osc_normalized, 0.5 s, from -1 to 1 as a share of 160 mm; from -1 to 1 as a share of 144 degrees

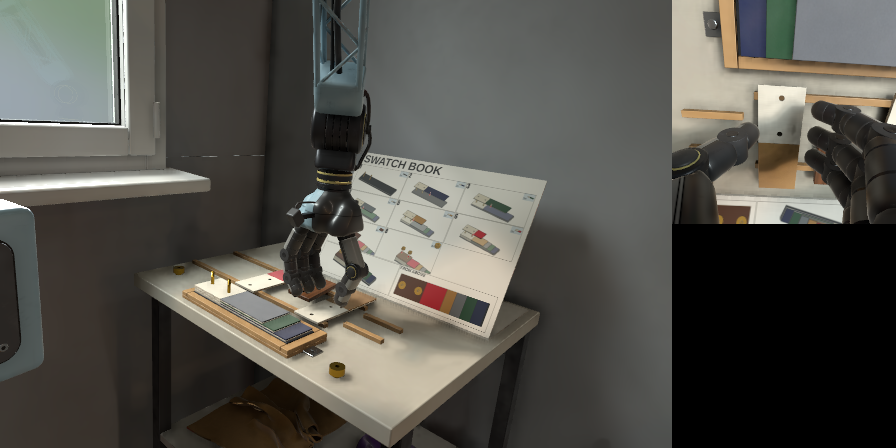R 725 67 853, -1 0 -100, 15 99 0, 52, tips 0 -39 176, 30 37 178, 0 36 178, -30 36 178. Camera 70 -338 1158, 83 50 -24, 53 -84 9

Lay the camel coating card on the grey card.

[-0.018, -0.010, -0.063, 0.000, 0.000, -0.003, 0.32, 0.000, 0.000, 0.000, 0.000, 0.000, 0.000, 0.000, 0.000, 0.000, 0.000, 0.000, 0.000]
